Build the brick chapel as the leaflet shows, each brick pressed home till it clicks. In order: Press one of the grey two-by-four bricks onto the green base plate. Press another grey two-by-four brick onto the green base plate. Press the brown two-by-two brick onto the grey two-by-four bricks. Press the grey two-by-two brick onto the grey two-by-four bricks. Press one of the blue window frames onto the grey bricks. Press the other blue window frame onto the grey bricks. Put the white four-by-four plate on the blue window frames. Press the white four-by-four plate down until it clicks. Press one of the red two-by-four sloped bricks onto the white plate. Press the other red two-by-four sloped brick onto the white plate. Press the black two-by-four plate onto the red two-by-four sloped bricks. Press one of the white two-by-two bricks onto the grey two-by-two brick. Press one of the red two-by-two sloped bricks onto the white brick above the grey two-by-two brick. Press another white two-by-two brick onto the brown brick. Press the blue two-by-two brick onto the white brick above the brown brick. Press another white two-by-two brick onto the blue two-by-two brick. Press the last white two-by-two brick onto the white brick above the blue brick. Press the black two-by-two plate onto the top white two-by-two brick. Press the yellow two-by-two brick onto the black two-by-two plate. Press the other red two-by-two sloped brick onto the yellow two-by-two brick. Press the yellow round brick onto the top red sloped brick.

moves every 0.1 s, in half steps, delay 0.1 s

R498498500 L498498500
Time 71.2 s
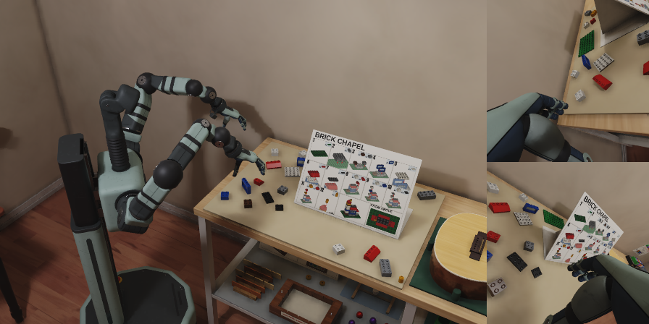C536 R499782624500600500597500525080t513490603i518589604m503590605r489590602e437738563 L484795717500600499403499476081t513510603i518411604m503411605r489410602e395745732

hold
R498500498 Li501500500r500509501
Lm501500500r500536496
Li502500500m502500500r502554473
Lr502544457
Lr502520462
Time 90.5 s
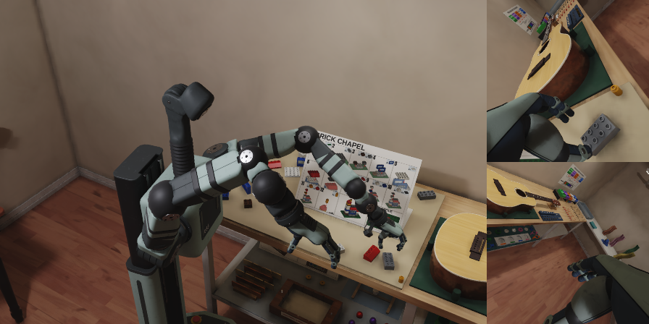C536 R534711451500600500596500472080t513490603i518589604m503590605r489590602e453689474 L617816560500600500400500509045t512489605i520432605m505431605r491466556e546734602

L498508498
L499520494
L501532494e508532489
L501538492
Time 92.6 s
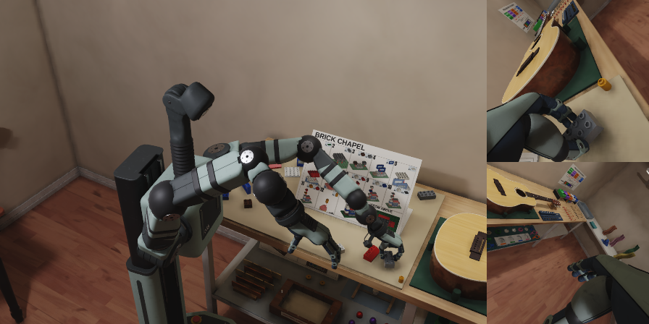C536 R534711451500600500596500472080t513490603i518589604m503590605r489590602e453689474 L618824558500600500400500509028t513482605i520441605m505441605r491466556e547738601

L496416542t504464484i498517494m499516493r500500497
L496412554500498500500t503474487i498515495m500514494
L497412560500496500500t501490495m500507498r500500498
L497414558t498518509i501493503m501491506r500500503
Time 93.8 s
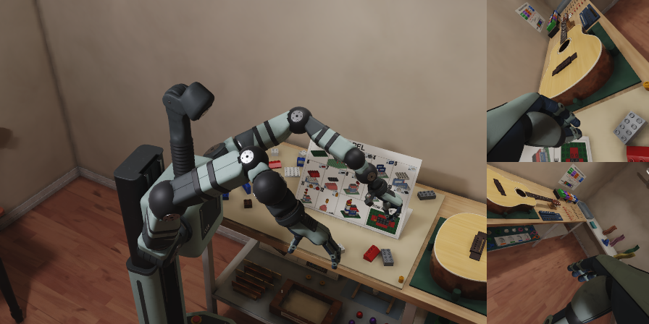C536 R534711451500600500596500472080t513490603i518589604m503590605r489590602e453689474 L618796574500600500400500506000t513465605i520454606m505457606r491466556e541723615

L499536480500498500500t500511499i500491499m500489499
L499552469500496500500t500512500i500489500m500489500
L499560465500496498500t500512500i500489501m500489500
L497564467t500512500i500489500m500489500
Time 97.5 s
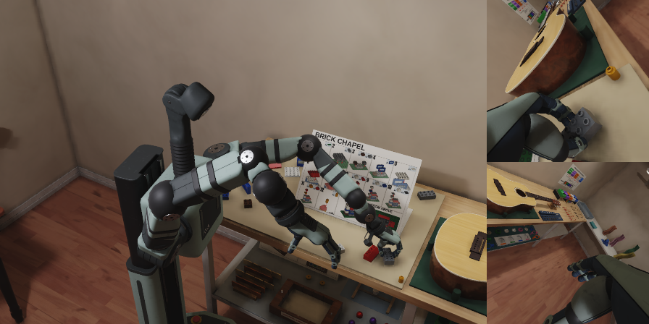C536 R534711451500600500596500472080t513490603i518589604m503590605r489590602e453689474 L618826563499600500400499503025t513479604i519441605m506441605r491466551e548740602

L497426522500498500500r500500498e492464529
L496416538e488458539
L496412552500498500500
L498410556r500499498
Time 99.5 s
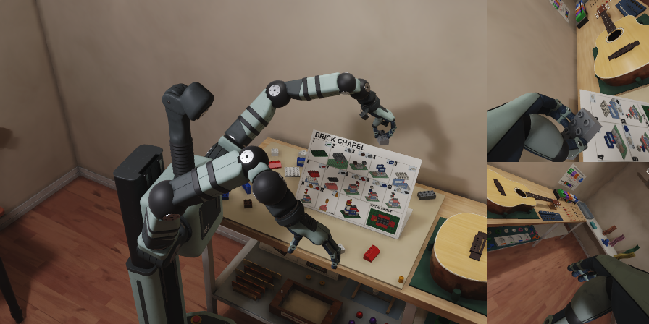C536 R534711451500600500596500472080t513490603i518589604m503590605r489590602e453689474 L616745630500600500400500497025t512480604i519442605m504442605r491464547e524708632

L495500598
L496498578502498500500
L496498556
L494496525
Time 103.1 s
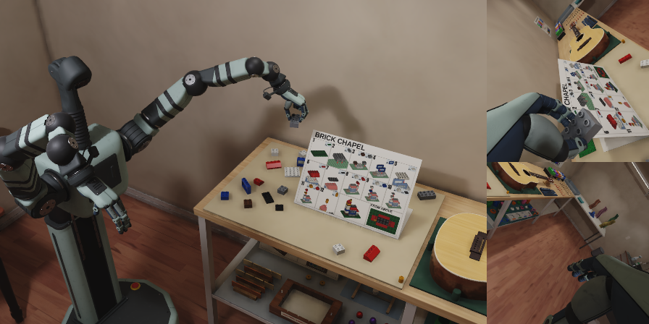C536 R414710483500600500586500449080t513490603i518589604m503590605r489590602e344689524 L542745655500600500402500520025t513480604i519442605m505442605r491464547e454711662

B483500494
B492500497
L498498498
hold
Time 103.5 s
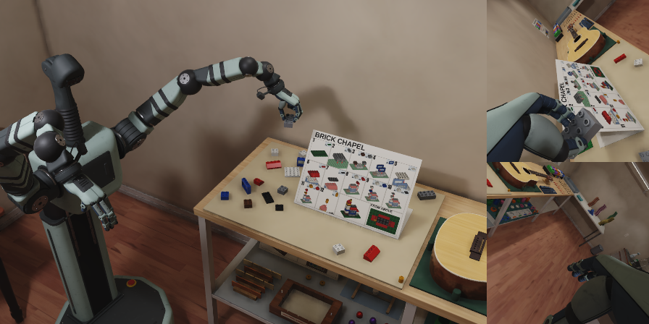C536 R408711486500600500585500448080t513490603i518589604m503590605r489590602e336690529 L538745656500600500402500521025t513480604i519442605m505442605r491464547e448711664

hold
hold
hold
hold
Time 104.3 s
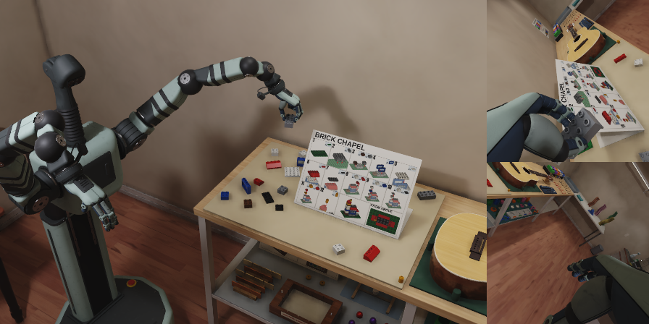C536 R408711486500600500585500448080t513490603i518589604m503590605r489590602e336689529 L538746656500600500402500521025t513480604i519442605m505442605r491464547e448711665

B497513495
B495522491
B494529488
Lt504466485 B493536486
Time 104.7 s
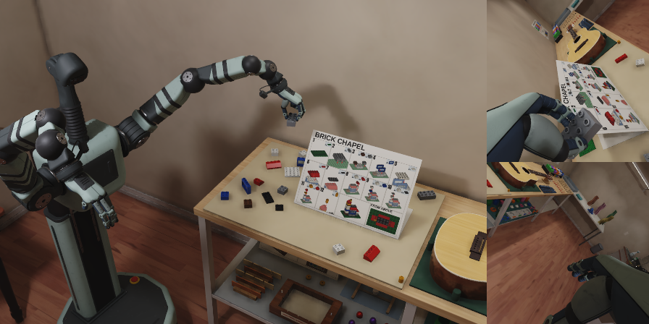C536 R408711492500600500584500446080t513490603i518589604m503590605r489590602e337689537 L542745658500600500403500524025t513480604i519442605m505442605r491464547e453711671

R501498506 B491543483
B490548480
B490553479
B489557477
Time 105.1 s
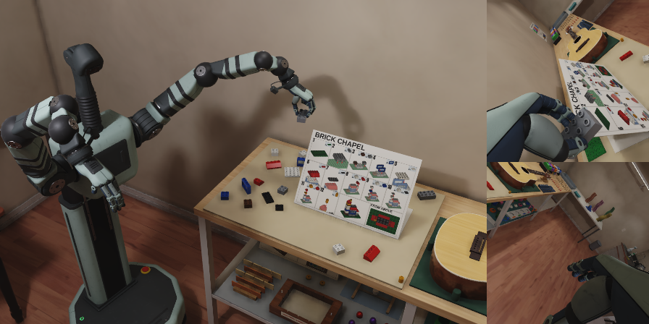C536 R410711508500600500581500441080t513490603i518589604m503590605r489590602e342689557 L554745666500600500404500530025t513480604i519442605m505442605r491464547e465711683

B489559476
B488560476
B488561476
B488561476
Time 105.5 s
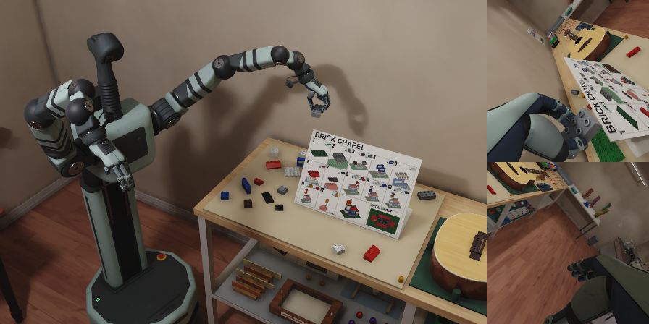C536 R414711528500600500576500435080t513490603i518589604m503590605r489590602e349689582 L569745675500600500407500537025t513480604i519442605m505442605r491464547e482711699

B489558476
B489555478
B490551480
B491546481
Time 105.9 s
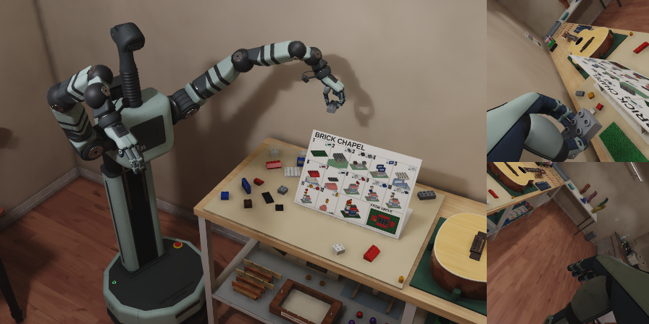C536 R420710547500600500571500430080t513490603i518589604m503590605r489590602e358689605 L585746683500600500410500543025t513480604i519442605m505442605r491464547e499711711

B492541483
B493534486
Lt503466485i499518494 B494527489
B496519492
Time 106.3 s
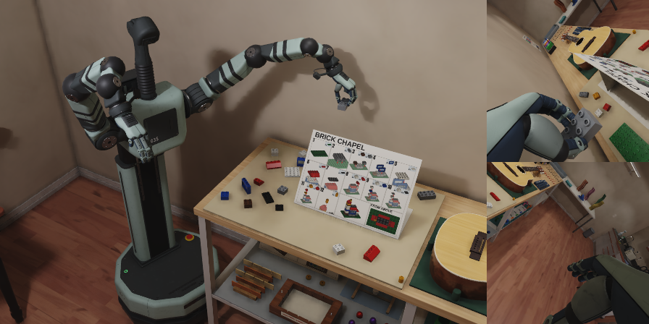C536 R423710557500600500568500427080t513490603i518589604m503590605r489590602e363689616 L593746686500600500412500547025t513480604i519442605m505442605r491464547e507711718

B498512495
hold
hold
hold
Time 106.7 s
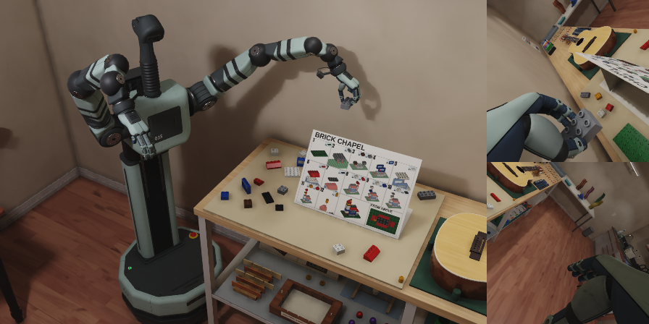C536 R424711559500600500567500426080t513490603i518589604m503590605r489590602e366689621 L596745686500600500412500548025t512480604i521442605m505442605r491464547e512711720

L495498503
hold
hold
hold
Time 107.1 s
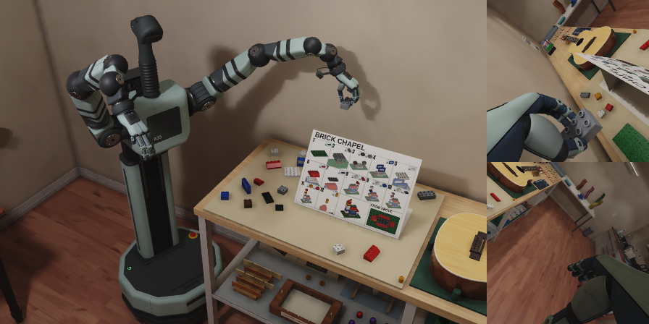C536 R424710559500600500567500426080t513490603i518589604m503590605r489590602e366689621 L596745686500600500412500548025t512480604i521442605m505442605r491464547e512711720

hold
hold
hold
L494514513
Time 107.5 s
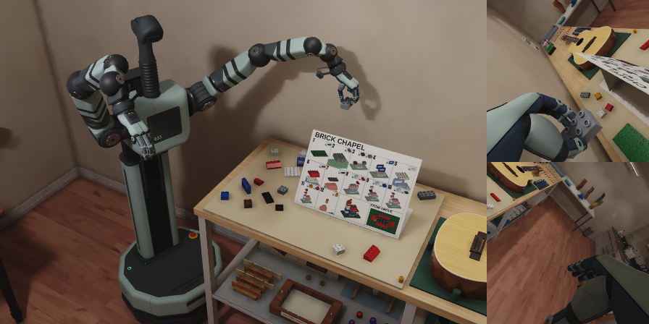C536 R424711559500600500567500426080t513490603i518589604m503590605r489590602e366689621 L596745686500600500412500548025t512480604i521442605m505442605r491464547e512711720

L491536523
L493568519
L495594507
L496608499498498500500
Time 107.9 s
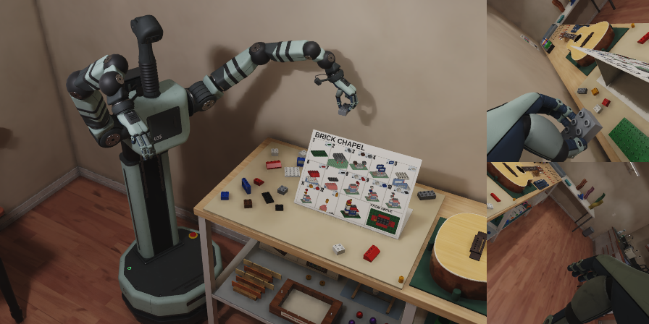C536 R423710560500600500567500426080t513490603i518589604m503590605r489590602e366689621 L595760690500600500412500548025t512480604i521442605m505442605r491464547e514716733

L496608497
L496608499
L496606501
L495606503
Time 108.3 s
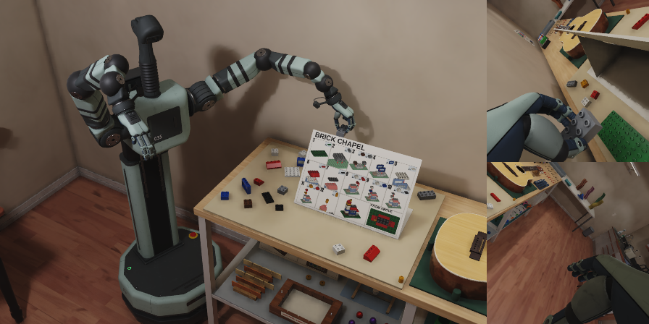C536 R424711559500600500567500426080t513490603i518589604m503590605r489590602e366689621 L595784689500600500412500547025t512480604i521442605m505442605r491464547e517727741

L496606501498498500500
L496608501t505466485
L498604502
L498596502e514542490
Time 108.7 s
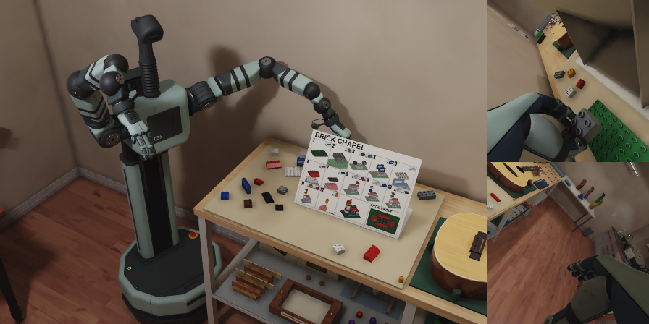C536 R424710559500600500567500426080t513490603i518589604m503590605r489590602e366689621 L595809689500600499411500546025t512480604i521442605m505442605r491464547e521736741

L496588501e514542486
L496562501498500500500
L498536500
L498516502
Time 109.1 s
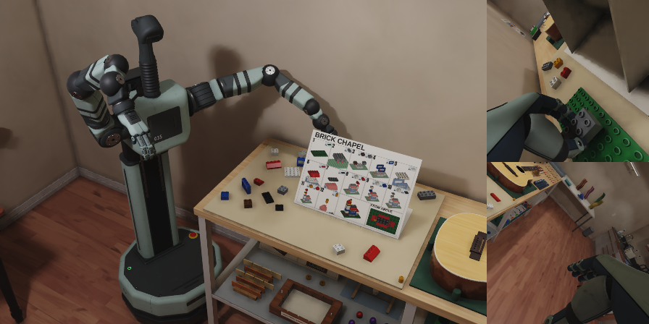C536 R424710559500600500567500426080t513490603i518589604m503590605r489590602e366689621 L595824689500600499411500546025t512480604i521442605m505442605r491464547e523743739

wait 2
L496496499
hold
L500500500
L502504502
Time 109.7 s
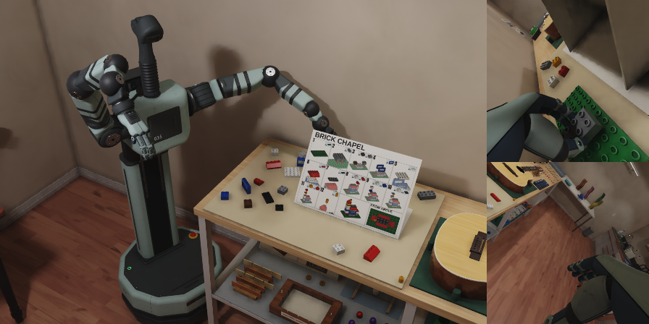C536 R424710559500600500567500426080t513490603i518589604m503590605r489590602e366689621 L595824689500600498411501546025t512480604i521442605m505442605r491464547e523743739

L500506502
L498504500
L498504500
L496504501
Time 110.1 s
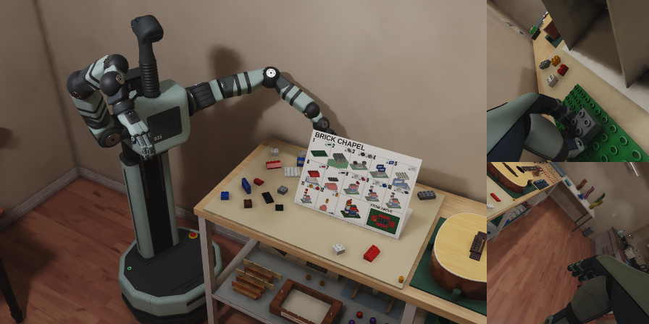C536 R424710559500600500567500426080t513490603i518589604m503590605r489590602e366689621 L595826689500600498411501546025t512480604i521442605m505442605r491464547e523744738

hold
L498500502502500500500
L498500502
hold
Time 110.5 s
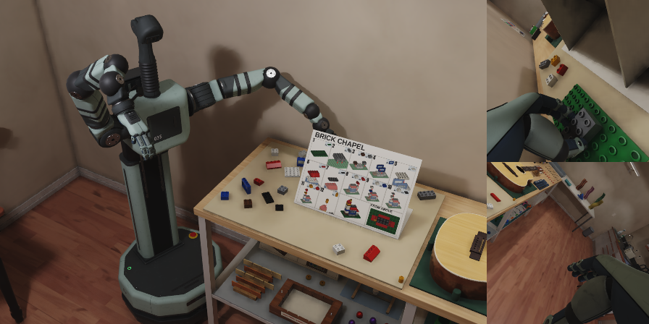C536 R423710559500600500567500426080t513490603i518589604m503590605r489590602e366689621 L595826689500600499411500546025t513480604i521442605m505442605r491464547e523744738

hold
L496496501
L496494499
L498492502
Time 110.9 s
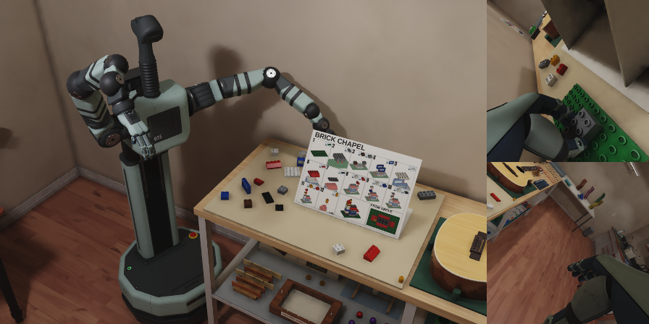C536 R424710559500600500567500426080t513490603i518589604m503590605r489590602e366689621 L595826689499600499411500546025t513480604i521442605m505442605r491464547e523744738

hold
L498496502
L498500502
L498502502
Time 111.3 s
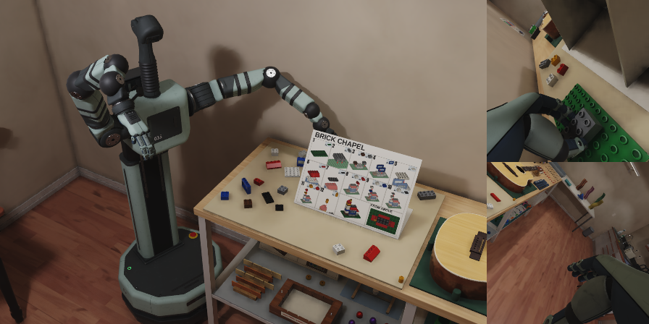C536 R424710559500600500567500426080t513490603i518589604m503590605r489590602e366689621 L595826690500600499411500546025t513480604i521442605m505442605r491464547e523744738

L498502502t506465485i497519494
hold
L496500501
hold
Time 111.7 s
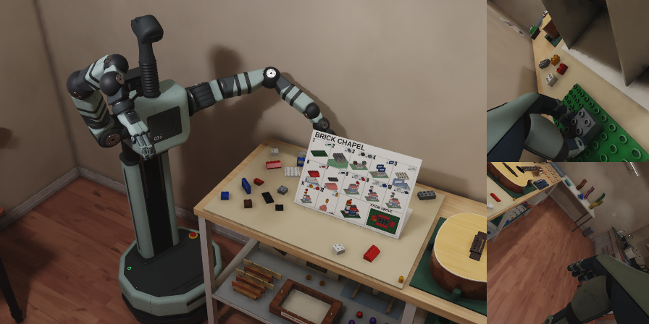C536 R424710559500600500567500426080t513490603i518589604m503590605r489590602e366689621 L595827690500600499411500546025t513480604i520442605m505442605r491464547e523744738

hold
L497506504
L495512507
L495518509500500502500
L494524513500500502500
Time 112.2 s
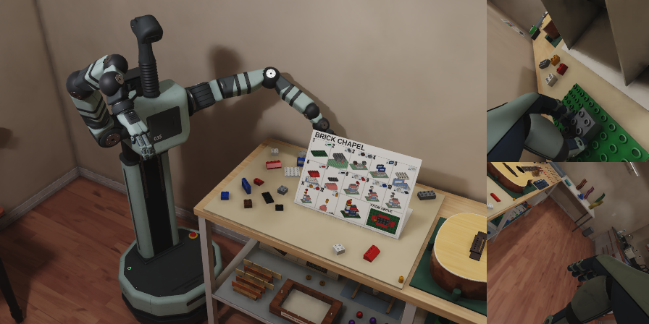C536 R423710559500600500567500426080t513490603i518589604m503590605r489590602e366689621 L595827690500600498411501546025t513480604i520442605m505442605r491464547e523744738

L494528515
L493534517t503465484i498518493m499516493
L493534517
hold
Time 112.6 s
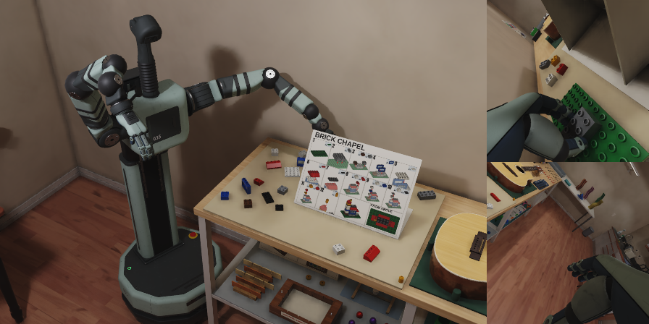C536 R423711559500600500567500426080t513490603i518589604m503590605r489590602e366689621 L595828690501600497412502547025t513479604i520442605m505442604r491464547e523745738

hold
hold
L497496508502500502500
L498464500500500500500
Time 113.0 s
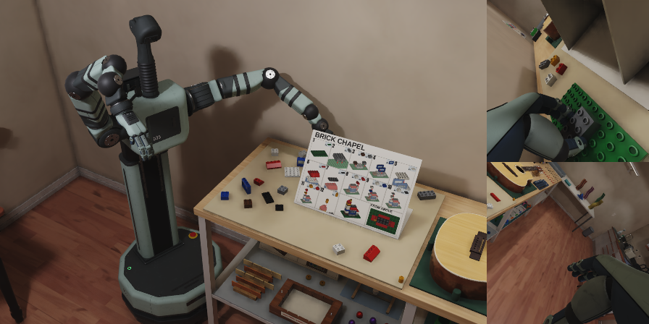C536 R423711559500600500567500426080t513490603i518589604m503590605r489590602e366689621 L595828691500600498412501547025t513479604i520441605m504441604r491464547e523745739

L501436492
L497420495
L494406499
L496394499
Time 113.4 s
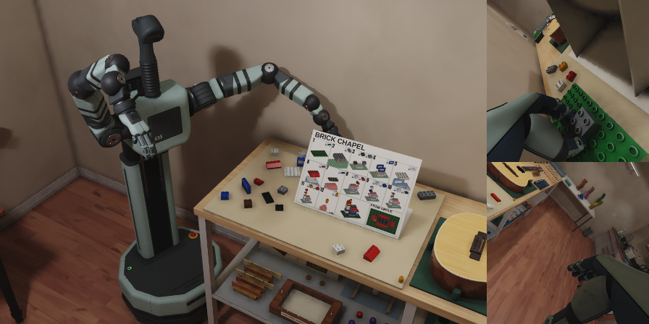C536 R424710560500600500567500426080t513490603i518589604m503590605r489590602e366689621 L595815690501600497411502546025t513479604i520441605m504441605r491464547e521741742

L498390500500502500500
L500394502e490464497
L500394502
L498392502
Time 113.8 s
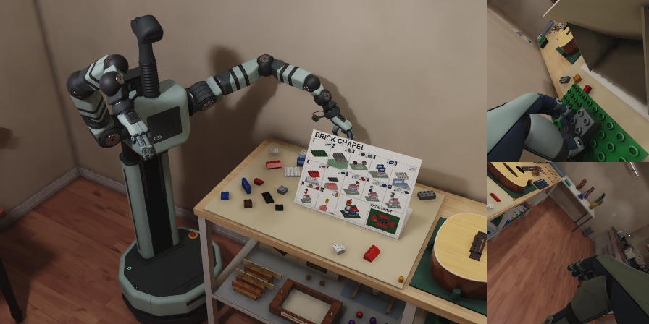C536 R424710559500600500567500426080t513490603i518589604m503590605r489590602e366689621 L596788690501600496412503547025t513479604i520441605m504441605r491464547e518730744

L496394499500502500500
L494394497
L490394488
L483400477
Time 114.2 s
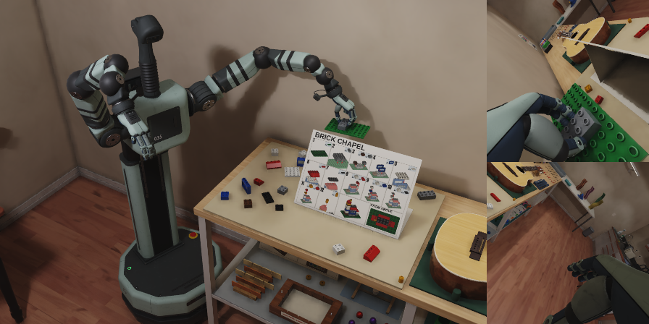C536 R424710559500600500567500426080t513490603i518589604m503590605r489590602e366689621 L595765689501600496412503548025t513479604i520441605m504441605r491464547e515719738

L472412455502502500500
L461430438
L451456422500502500500
L448478413
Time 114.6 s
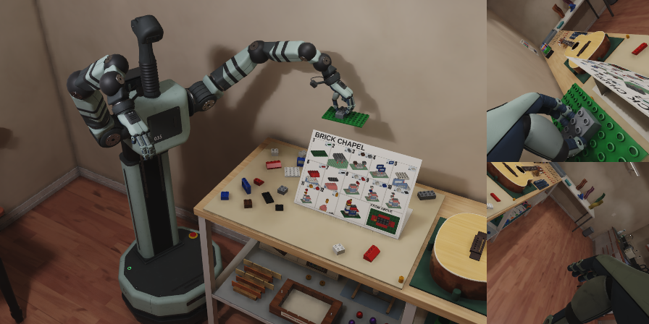C536 R424711559500600500567500426080t513490603i518589604m503590605r489590602e366689621 L587750676501600497413502550025t513479604i520441605m504441605r491464547e511710728

L447490411
L445496411500502498500
L445502411e496494457
L446508413498502500500
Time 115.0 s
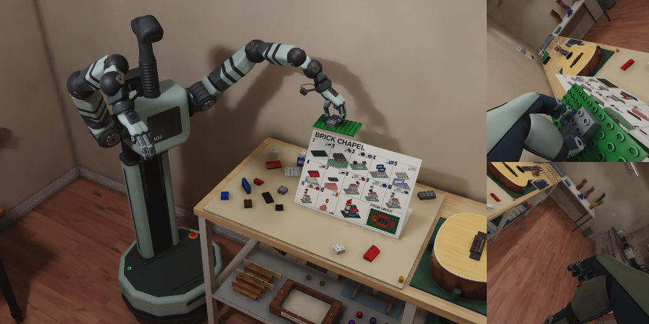C536 R424710559500600500567500426080t513490603i518589604m503590605r489590602e366689621 L576750656501600497414502550025t513479604i520441605m504441605r491464547e509707720

L446520413
L448532417
L453546424500502500500
L456560429
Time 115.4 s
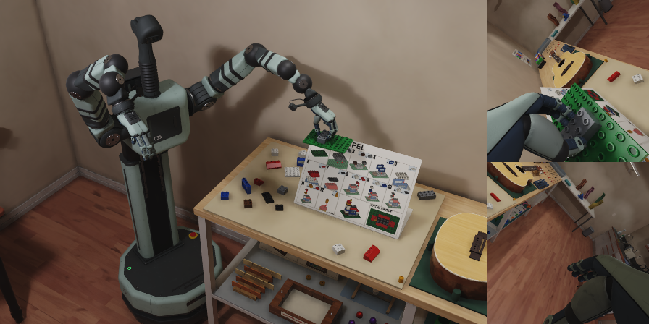C536 R423711559500600500567500426080t513490603i518589604m503590605r489590602e366689621 L566756639501600497414502551025t513479604i520441605m504441605r491464547e508707712

L461572439498502500500
L466578446
L467584451
L469584453500502500500
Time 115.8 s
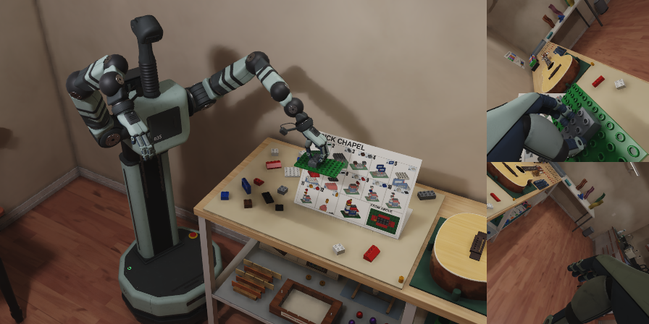C536 R423710559500600500567500426080t513490603i518589604m503590605r489590602e366689621 L558773625501600497415502552025t513479604i520441605m504441605r491464547e509711703

L469584453
L469584451
L469584453498502500500e502548446
L469584453e500554445
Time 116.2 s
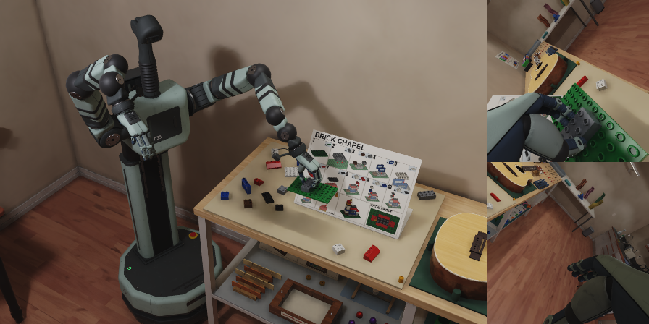C536 R423711559500600500567500426080t513490603i518589604m503590605r489590602e366689621 L551794613500600497415502553025t513479604i520441605m504441605r491464547e510721689

L471584453e493556440
L470582455500502498500e487558439
L475580464
L482574475
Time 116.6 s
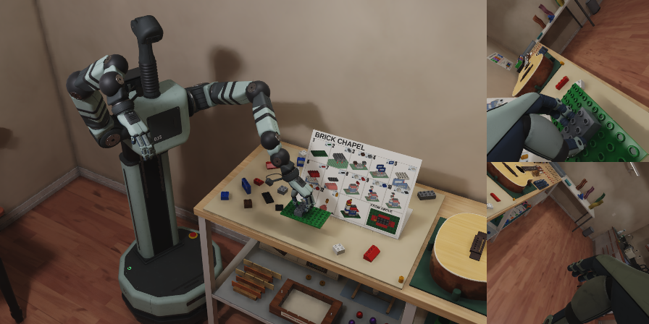C536 R423711559500600500567500426080t513490603i518589604m503590605r489590602e366689621 L545813603501600497416502554025t513479604i520441605m504441605r491464547e508733678

L490564488
L496554497
L500540502
L499528504
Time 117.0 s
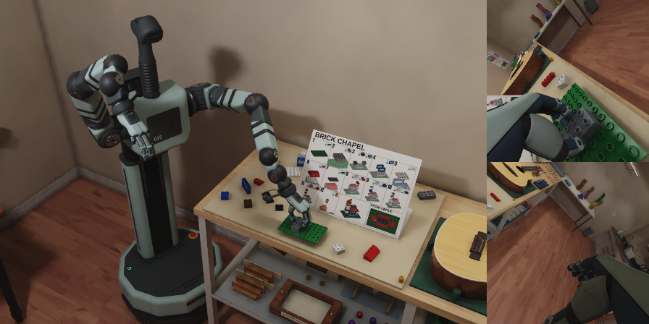C536 R423711559500600500567500426080t513490603i518589604m503590605r489590602e366689621 L544826601501600497416502554025t513479604i520441605m504441605r491464547e508741673

L498514502
hold
Lt505467485i497519494m500518493
L499498504
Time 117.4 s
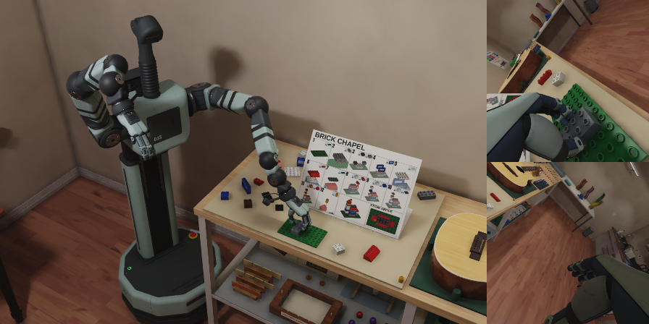C536 R423710559500600500567500426080t513490603i518589604m503590605r489590602e366689621 L544828601501600497416502554025t513478604i520441605m504441605r491464547e508743673

hold
hold
L500500502
hold
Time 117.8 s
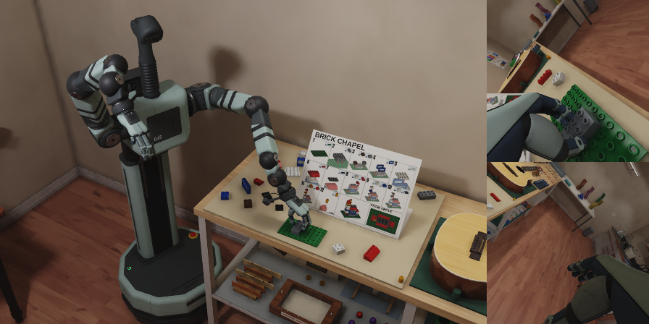C536 R423711559500600500567500426080t513490603i518589604m503590605r489590602e366689621 L544828601501600497416502554025t513479604i519441605m505441605r491464547e508743673

L498502502
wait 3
Ri501500500r500493501
Rm501500500r500468497
Ri502500500m502500500r501447475
Rr502455458
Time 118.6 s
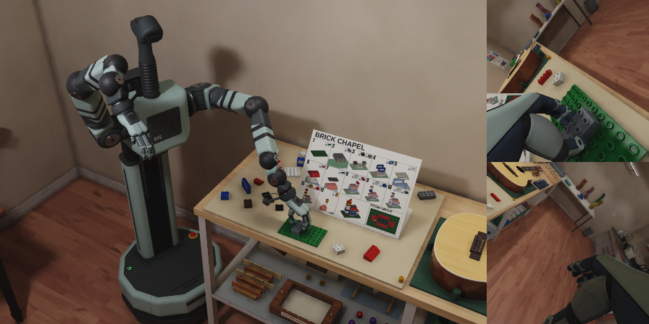C536 R423711559500600500567500426080t513490603i519589604m504590605r490568602e366689621 L544828601501600497416502554025t513479604i519441605m505441605r491464547e508743673

Rr501477462
Rr501495479
hold
Rr501500495
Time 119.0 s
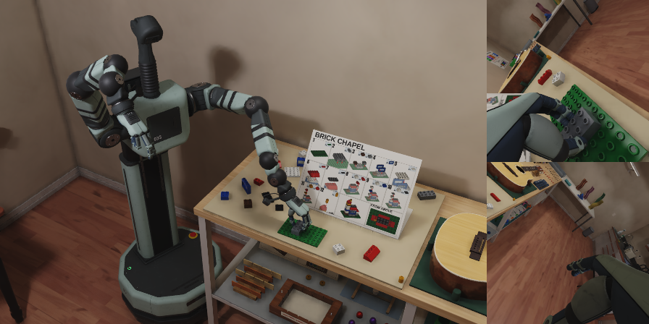C536 R423711559500600500567500426080t513489603i520589604m505590605r491533560e366689621 L544828601501600497416502554025t513479604i519441605m505441605r491464547e508743673

Rr500501496 L500498502t501482495i500510498m500509497
Lt500501500i500501500m500501500
L498500502i500499500m500499500
hold
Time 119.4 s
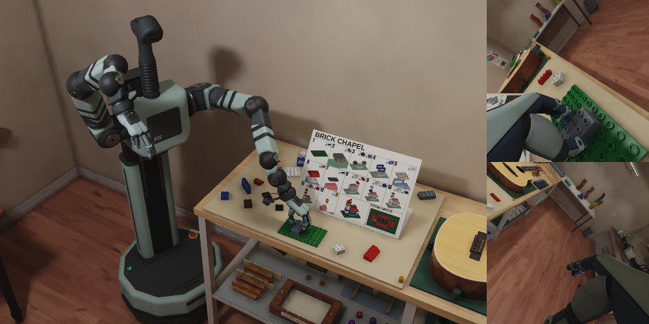C536 R423711559500600500567500426080t513489603i520589604m505590605r492534555e366689621 L544828601501600497416502554028t513481604i519440605m505440605r491464547e508743673

Lt500499500i500499500m500499500
Lt500501500i500499500m500499500
L500490502t500504500i500495500m500495500
L499476504t500510500i500490500m500491500r500501504
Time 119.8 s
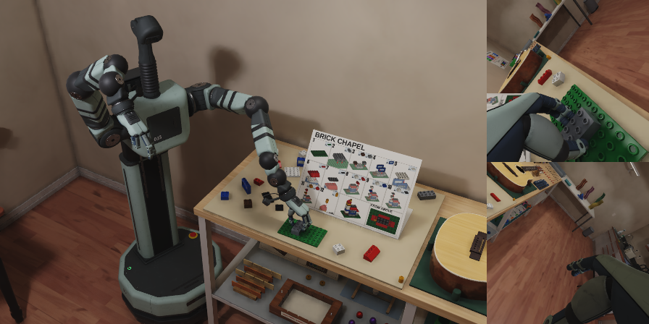C536 R423711559500600500567500426080t513489603i520589604m505590605r491534555e366689621 L544827601501600497416502554033t513482604i519437605m505437605r491464547e508742673

L497456510500502500500t500508500i500492500r500502505
L493436517500504500500i501497500m500497500r500502506
L492422529500508500500i501501500m500501500r500501505
L487418545502512500500i501502500
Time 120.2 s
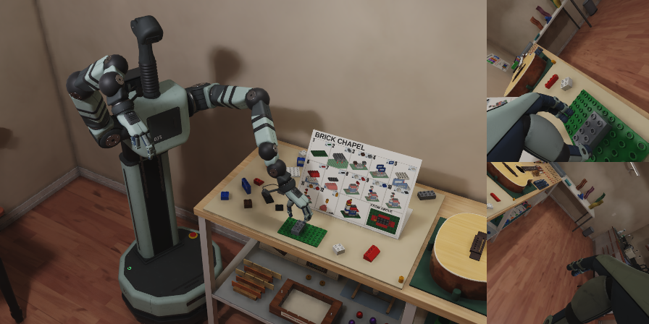C536 R423711559500600500567500426080t513489603i520589604m505590605r491534555e366689621 L543815604501600497418503557047t513490604i520430605m505431605r491466553e509732679

L484414552502516502500t499500500i500502500r500500502
L482414554502516502500
L482414554502516500500
L482414554502516500500e505458574
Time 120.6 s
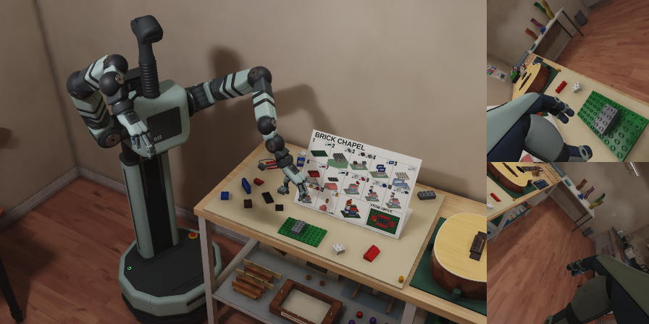C536 R423710559500600500567500426080t513489603i520589604m505590605r491534555e366689621 L539796616500600498425502566045t512490604i520432605m505432605r491466555e511718695

L482414554502516502500
L484416552502516500500
L482414552502516500500
L482412554502516500500
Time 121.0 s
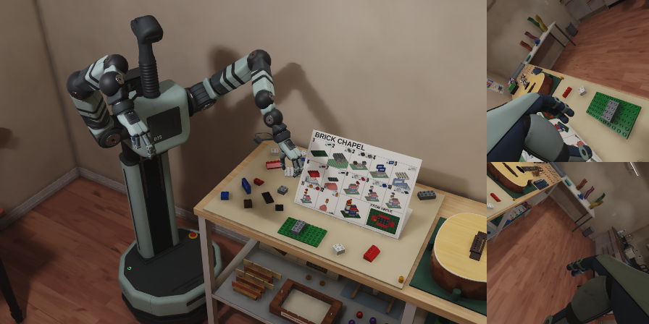C536 R423710559500600500567500426080t513489603i520589604m505590605r491534555e366689621 L535777627500600499434501575045t512490604i520432605m505432605r491466555e510710712

L482414554502516500500
L482414554502516500500
L483424546502516500500
L487442534502512500500
